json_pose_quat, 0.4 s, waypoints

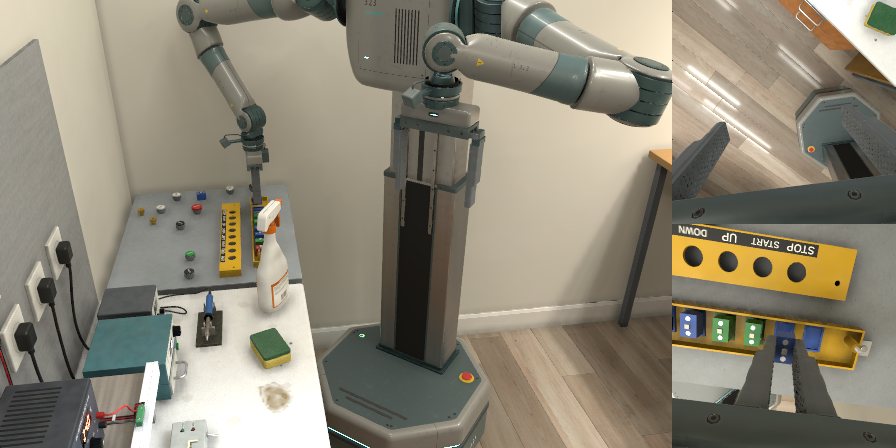R 121 -468 68, 0 0 -100, -75 -66 0, 19. L 501 304 443, 0 0 -100, 0 -100 0, 128. Base. Camera 1478 745 948, -73 -49 -48, -55 83 -1
{"right": {"position": [0.121, -0.468, 0.068], "rotation": [0.002, -0.912, 0.411, 0.000], "gripper": 0.019}, "left": {"position": [0.501, 0.304, 0.443], "rotation": [0.000, 1.000, 0.000, -0.001], "gripper": 0.128}, "base": [0.000, 0.000, 0.000]}

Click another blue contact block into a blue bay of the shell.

{"right": {"position": [0.121, -0.468, 0.043], "rotation": [0.002, -0.912, 0.410, 0.001], "gripper": 0.000}, "left": {"position": [0.501, 0.304, 0.444]}, "base": [0.000, 0.000, 0.001]}
